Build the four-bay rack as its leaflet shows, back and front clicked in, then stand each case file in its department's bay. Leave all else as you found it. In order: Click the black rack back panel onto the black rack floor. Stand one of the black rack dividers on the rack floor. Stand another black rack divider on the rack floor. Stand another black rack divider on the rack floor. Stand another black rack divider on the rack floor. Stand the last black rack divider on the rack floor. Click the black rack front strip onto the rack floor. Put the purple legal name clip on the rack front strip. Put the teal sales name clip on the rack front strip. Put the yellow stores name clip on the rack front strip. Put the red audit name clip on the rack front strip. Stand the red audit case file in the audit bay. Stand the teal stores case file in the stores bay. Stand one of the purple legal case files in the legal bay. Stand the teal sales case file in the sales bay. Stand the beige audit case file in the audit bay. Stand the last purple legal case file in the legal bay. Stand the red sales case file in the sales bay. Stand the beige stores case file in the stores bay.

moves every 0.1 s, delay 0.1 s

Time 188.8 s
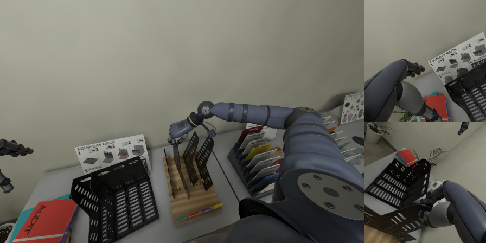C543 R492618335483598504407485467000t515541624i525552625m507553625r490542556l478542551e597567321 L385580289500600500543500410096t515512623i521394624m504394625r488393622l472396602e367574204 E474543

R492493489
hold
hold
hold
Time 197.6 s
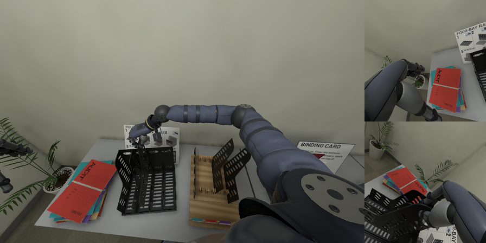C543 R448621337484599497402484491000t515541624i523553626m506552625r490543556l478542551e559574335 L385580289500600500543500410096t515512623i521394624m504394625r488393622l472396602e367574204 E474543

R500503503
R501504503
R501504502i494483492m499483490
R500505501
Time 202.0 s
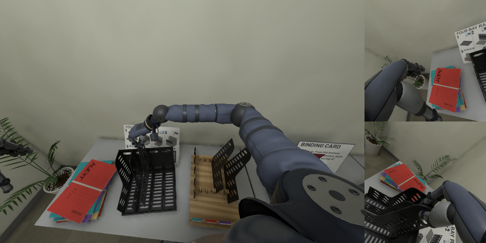C543 R448621337487599499401487496000t514540624i523552625m505552625r490543556l478542551e558573336 L385580289500600500543500410096t515512623i521394624m504394625r488393622l472396602e367574204 E474543

R500501501
R500504502
R499505501
R500505501
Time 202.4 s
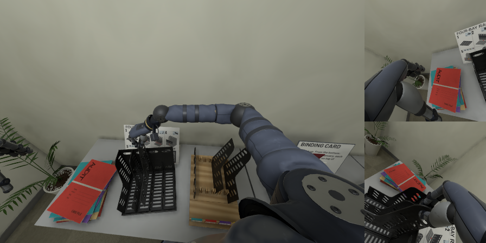C543 R448622338487599499401487496000t514540624i523552625m505552625r490543556l478542551e558573336 L385580289500600500543500410096t515512623i521394624m504394625r488393622l472396602e367574204 E474543

R500505500
R501506500
R501504500
hold
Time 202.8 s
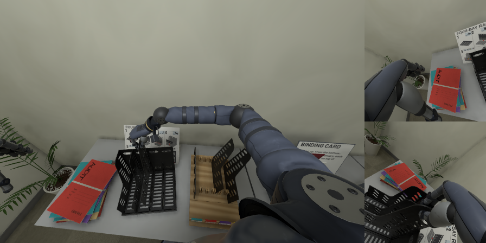C543 R448625338487599498401487496000t514540624i523552625m505552625r490543556l478542551e557574335 L385580289500600500543500410096t515512623i521394624m504394625r488393622l472396602e367574204 E474543

R500500500
hold
hold
R500510499
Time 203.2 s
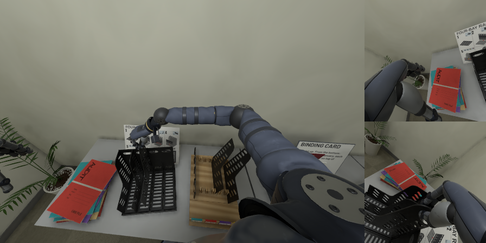C543 R448625338487599498401487496000t514540624i523552625m505552625r490543556l478542551e557575335 L385580289500600500543500410096t515512623i521394624m504394625r488393622l472396602e367574204 E474543

R500522499
R500530500
R500532500
R500533499501500500500
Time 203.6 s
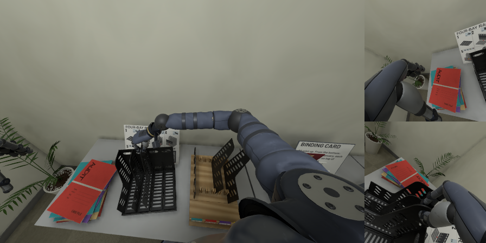C543 R448635338487599498401487496000t514540624i523552625m505552625r490543556l478542551e557579334 L385580289500600500543500410096t515512623i521394624m504394625r488393622l472396602e367574204 E474543

R500533499e496512496
R500529500
R501522500
R501512500
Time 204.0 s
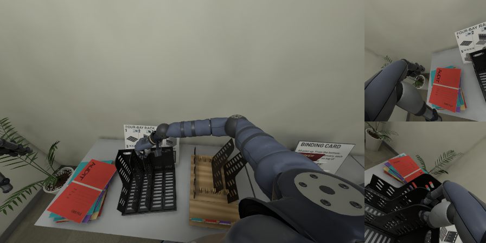C543 R448649338487599499401487496000t514540624i523552625m505552625r490543556l478542551e555585332 L385580289500600500543500410096t515512623i521394624m504394625r488393622l472396602e367574205 E474543

R500504500
hold
hold
hold
R500502500
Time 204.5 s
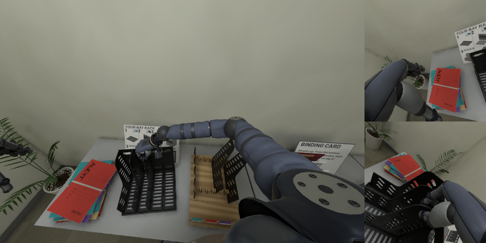C543 R448651338487599499401487496000t514540624i523552625m505552625r490543556l478542551e554586331 L385580289500600500543500410096t515512623i521394624m504394625r488393622l472396602e367574205 E474543

R501504499
R501505499
R500505500
R500505501
